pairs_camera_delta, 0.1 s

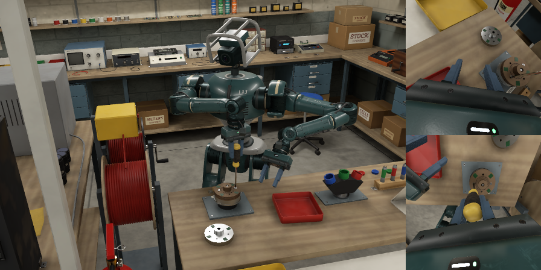R 134 76 1540, 4 91 41, -90 21 -38, 29. L 258 185 1508, -40 89 -21, -79 -23 56, 50. Base. Camera 962, -3 -91 -42

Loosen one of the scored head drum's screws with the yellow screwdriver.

R: position x=-1 y=-3 z=-3 rotation rx=+1.3 ry=+22.8 rz=+10.2 grip=-29 | L: position x=+0 y=-1 z=+0 | base forward=+0 left=+0 turn_left=+0.0
